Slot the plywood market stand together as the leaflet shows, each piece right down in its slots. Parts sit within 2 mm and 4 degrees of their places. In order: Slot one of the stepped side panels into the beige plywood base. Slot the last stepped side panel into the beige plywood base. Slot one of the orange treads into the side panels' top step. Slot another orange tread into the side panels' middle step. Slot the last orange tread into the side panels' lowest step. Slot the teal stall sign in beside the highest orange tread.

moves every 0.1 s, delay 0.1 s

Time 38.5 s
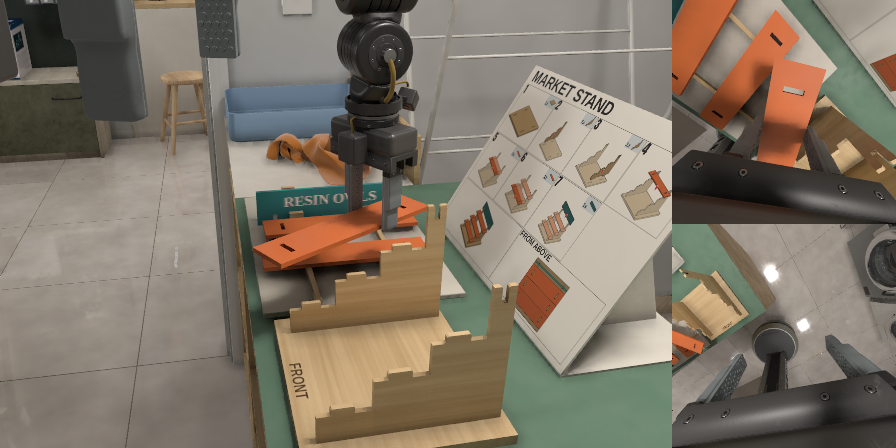C525 R482518321500600500485500401110e436436279 L510588440501600500570499429055e487492490

L496480480500480501500e505480482
L499483478500480500500e505483482
L501486477500479500500e505490482
L503489477500479500500e506492477
L506492476500479501500e506489475
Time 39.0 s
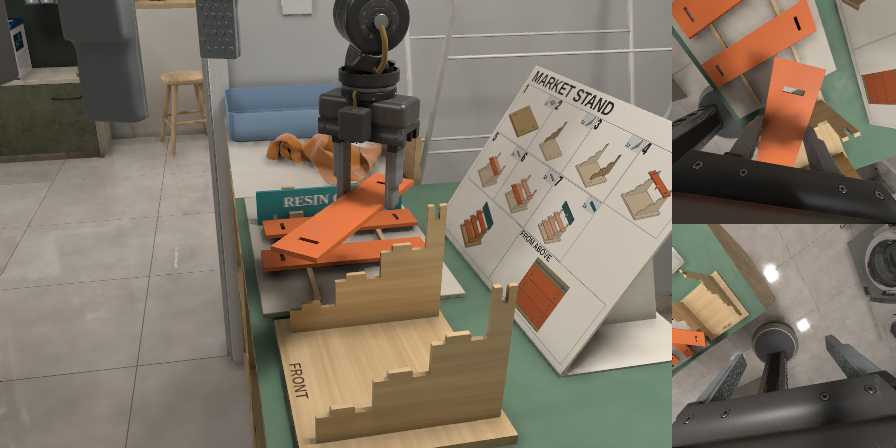C525 R482518321500600500485500401110e436437280 L509579431500600500590500457055e489486482

L507495476500480501500e506492474
L508497475500480500500
L509498474500480500500
L510501474500479500500
L511505475500479500500
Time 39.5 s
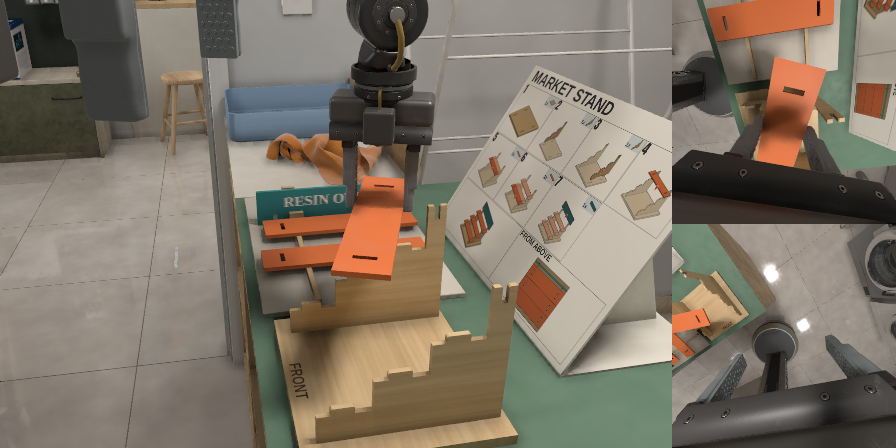C525 R482518321500600500485500401110e436436279 L513577419500600500599500489055e492485469

L514512477500480499500
L516518480500482499500
L514522486499488499500
L511520493499493500500
L506513499
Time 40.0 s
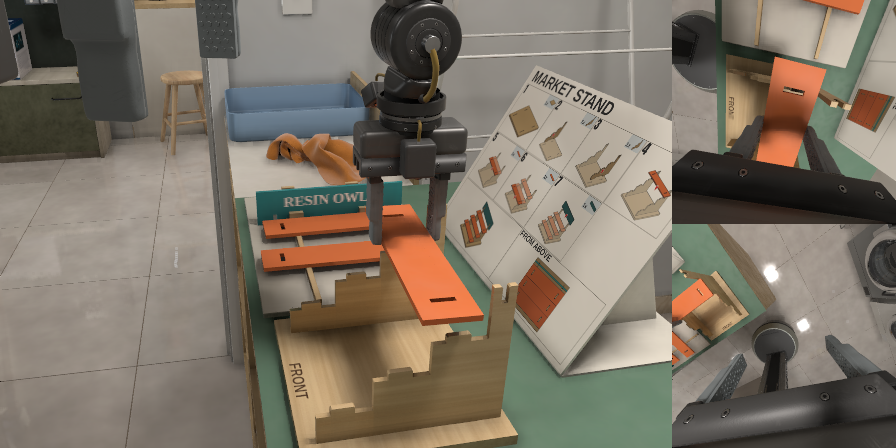C525 R482518321500600500485500401110e436436279 L520584409500600500599500517055e494492459

hold
hold
hold
hold
hold
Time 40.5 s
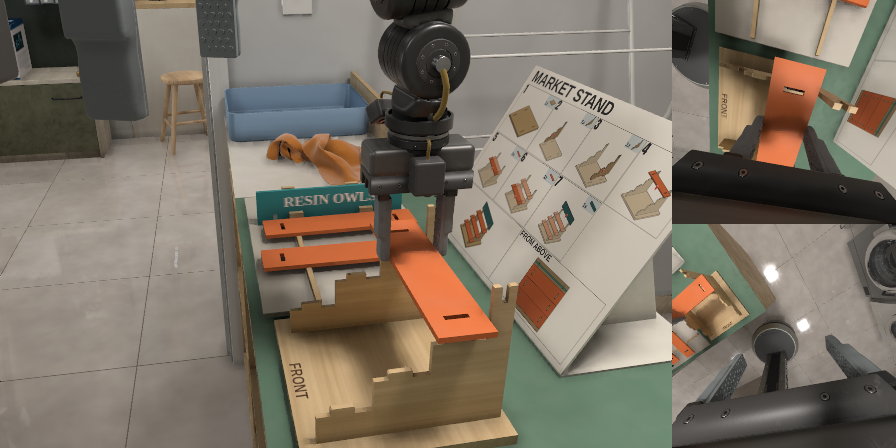C525 R482518321500600500485500401110e436436279 L521586409500600500598500518055e494493459

hold
hold
L502501501
L503502501
L503504501
L502504500
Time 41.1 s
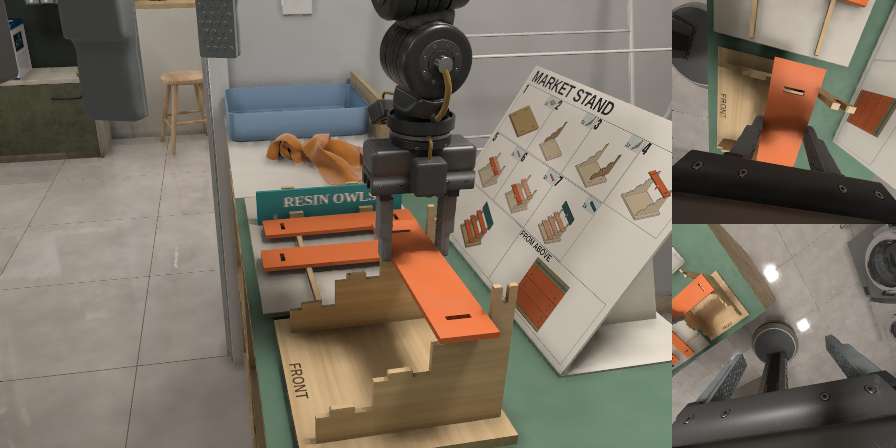C525 R482518321500600500485500401110e436436279 L521587410500600500598500518055e494494458

L501505500
L500505500
L499505500
L499505500
L500507500
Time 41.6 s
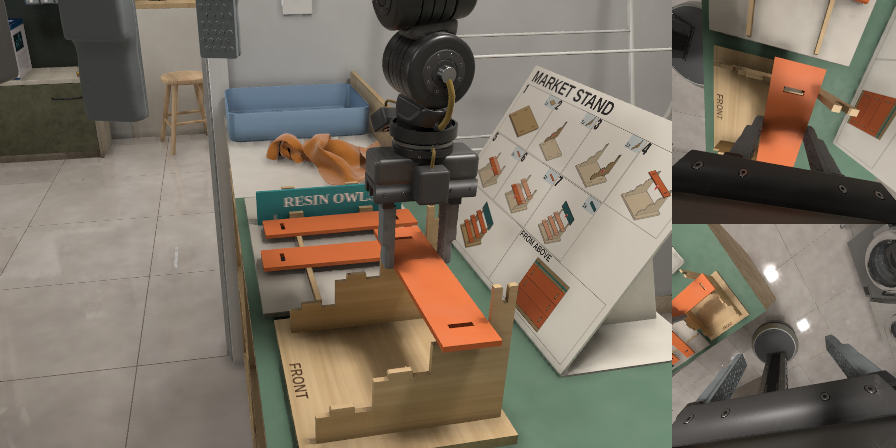C525 R482518321500600500485500401110e436436279 L522589410500600500598500518055e494496458

L500508500
L500506500
hold
hold
L500501500500500500514
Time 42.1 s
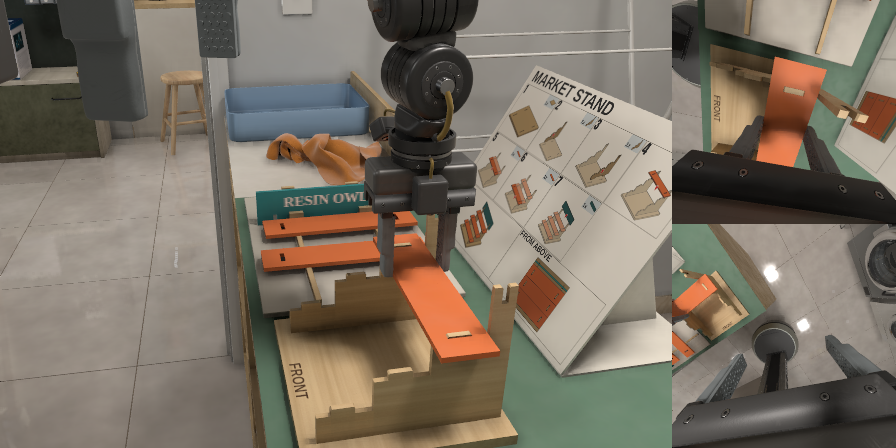C525 R482518321500600500485500401110e436436279 L522592410500600500598500518055e494497458

L500501500500500500508
hold
hold
hold
hold
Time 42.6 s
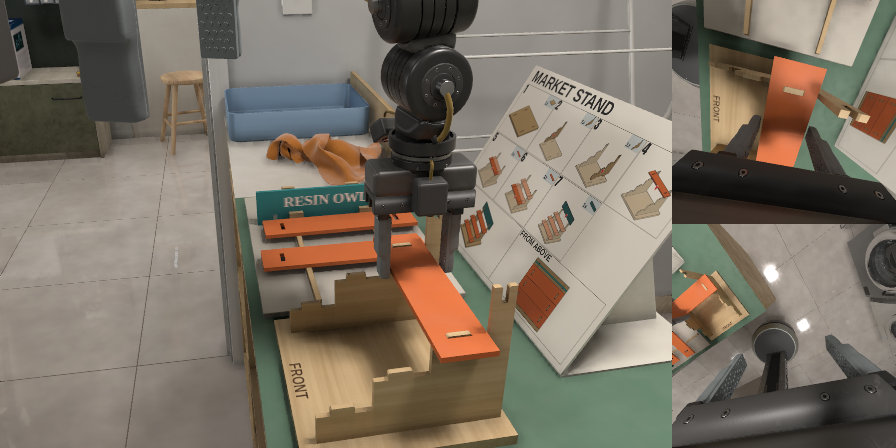C525 R482518321500600500485500401110e436436279 L522592410500600500598500518063e494497458

L500494500
L500483500500502500500
L500474501500507500500e500477504
L499472503500514500504
R499500500 L498474507500519500500
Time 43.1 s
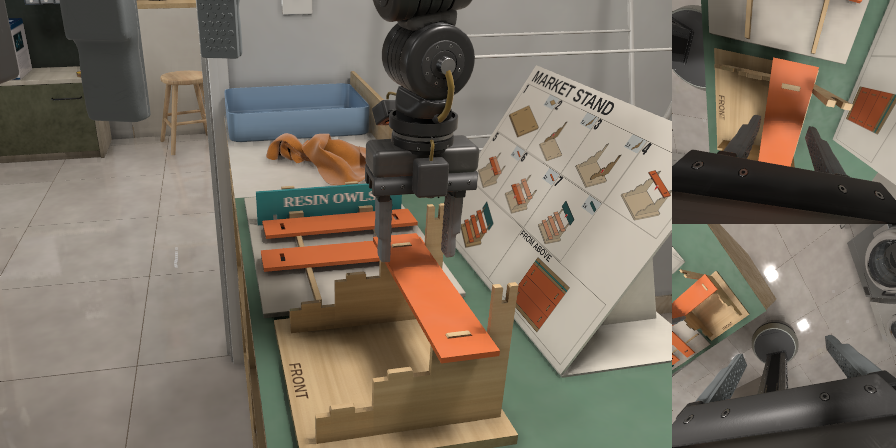C525 R482518321500600500485500401110e436436279 L522584410500600500599500510063e494491459

L497476512500521500500
L495477518500522500500
L494477524500522500497
L492479531500522501500
L490481537500522501500
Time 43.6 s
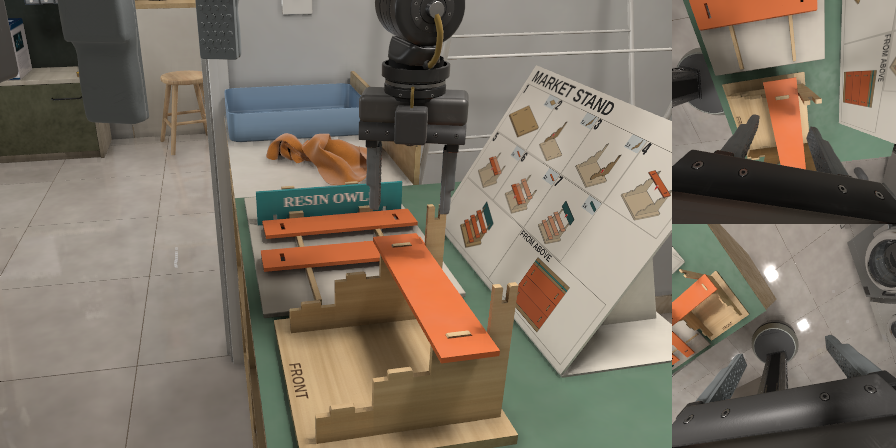C525 R482518321500600500485500401110e436436279 L520573419500600500597500475064e492481469

L489485542500522500500
L490491545500522500500
L491500546500522500500e487493537
L493509545500522500500
L495518542500522500500
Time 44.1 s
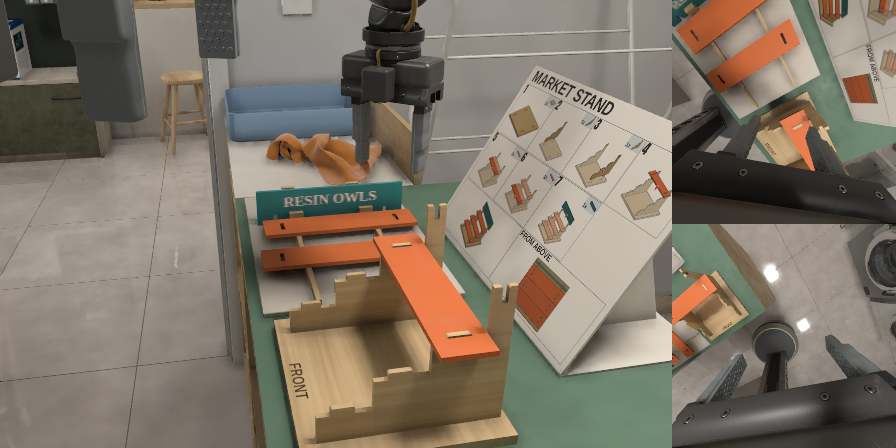C525 R482518321500600500485500401110e436437279 L515571440500600499581500441064e486476488

L497525540501521500500
L498532538501522500500
L499536537500522500500
L500538533500522500500
L500538529500522500500e495526515
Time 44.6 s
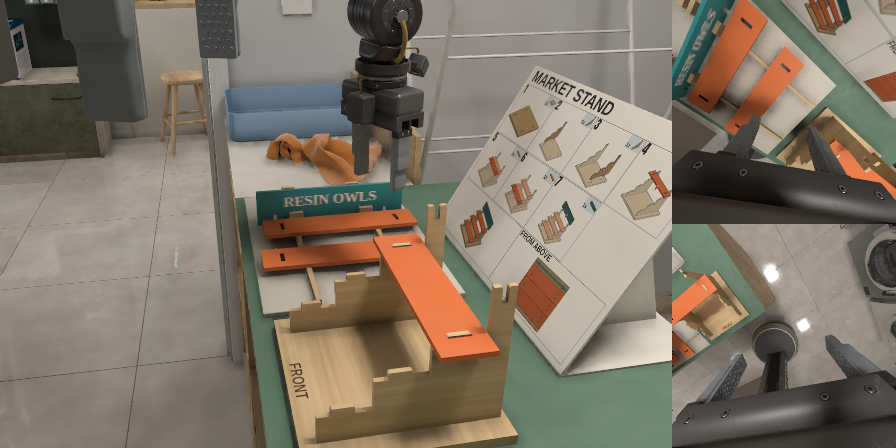C525 R482518321500600500485500401110e436437279 L514585458500600500555500416064e482484499

L500538523500522499500e496527512
L499537518500522499500e497527508
L500533512500520499500e499524505
L500529507500518500500e500522500
L500520503500512500500e501516499
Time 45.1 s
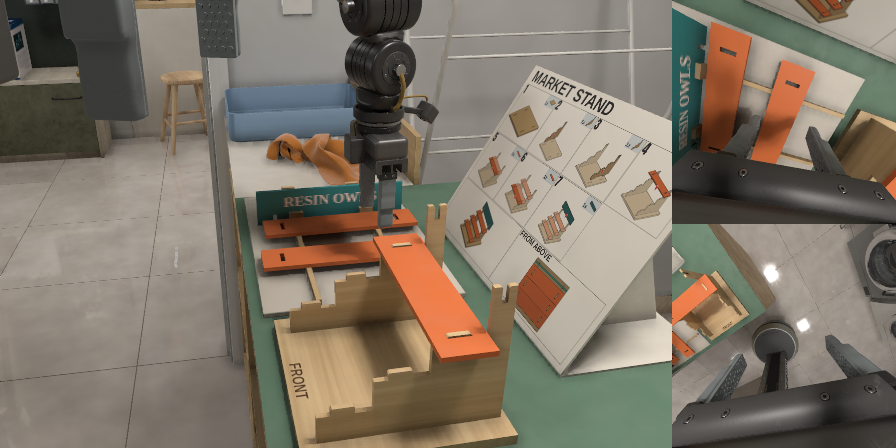C525 R482518321500600500485500401110e436436279 L514602466500600500524500403064e481496503

L499510500500507500500
hold
L500499500500500499500
hold
L500500500
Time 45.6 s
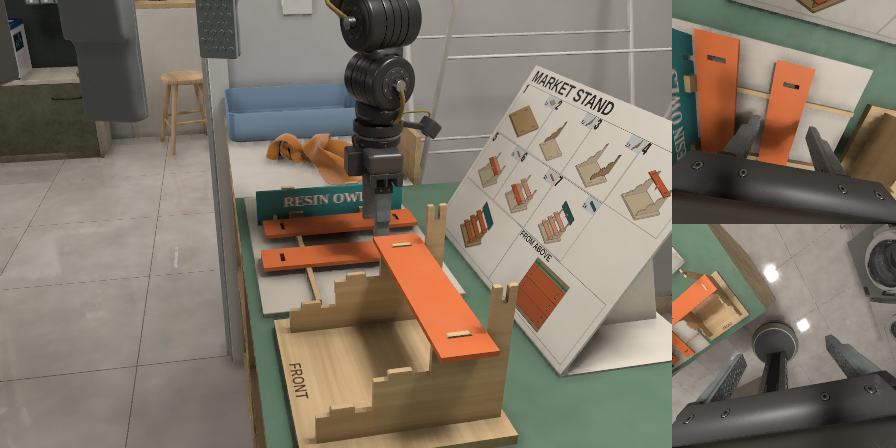C525 R482518321500600500485500401110e436437279 L514605466500600500518500402064e481498502

L500501500
L500508500
L500515500
L500520500
L500520500
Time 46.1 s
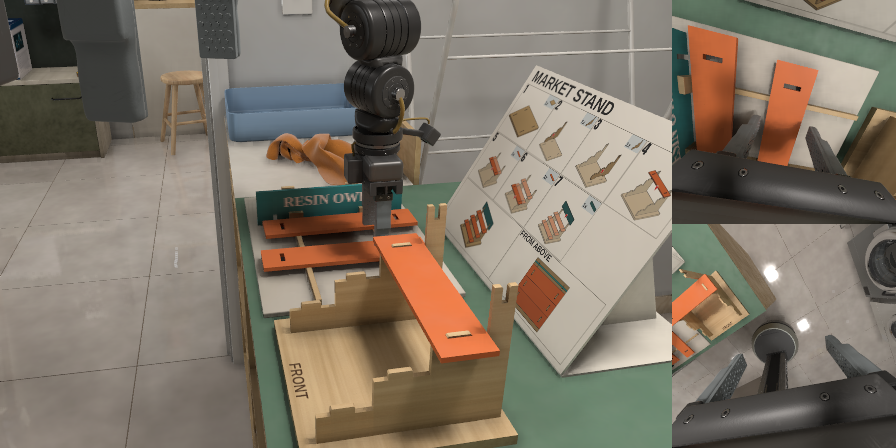C525 R482518321500600500485500401110e436437279 L514609466500600500518500402064e482502501

L500517500
L499513500
L500507500
hold
hold
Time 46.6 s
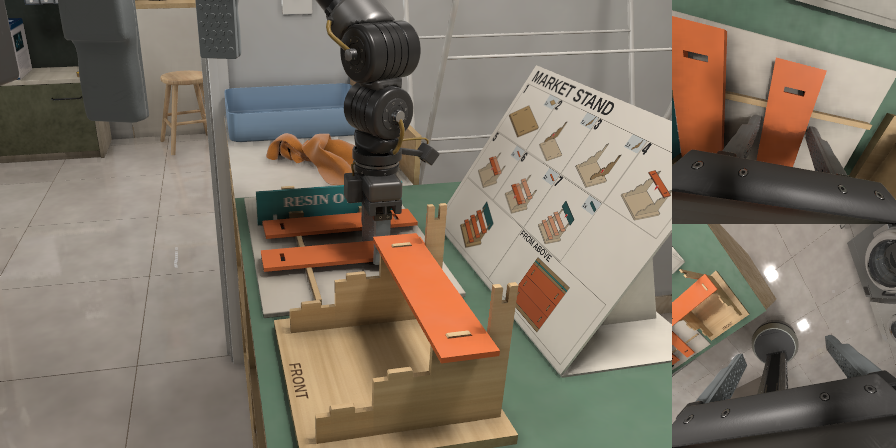C525 R482518321500600500485500401110e436437279 L514615466500600500518500402064e482505500

L500500500500500500481
hold
hold
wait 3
L500489500500498499500
L499478499500494499500
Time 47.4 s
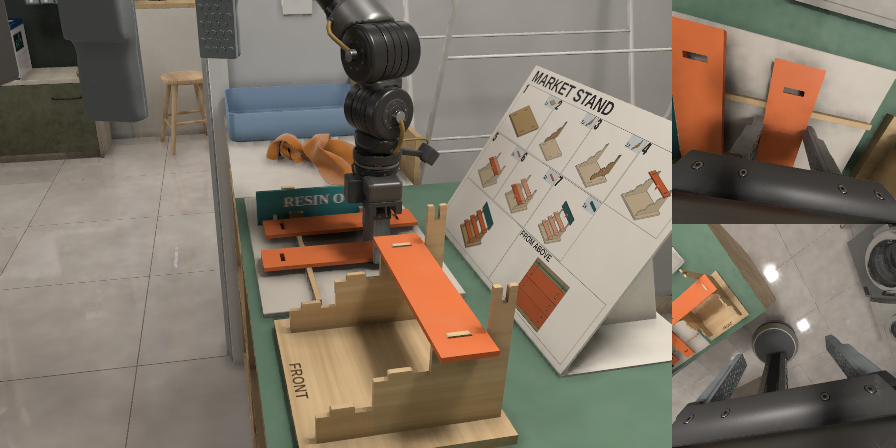C525 R482518321500600500485500401110e436437279 L514615466500600500518500402055e482505500

L498470495500487498500
L494469490500482497500
L491470484500479497500
L488470478500479497500
L483471470500478497500
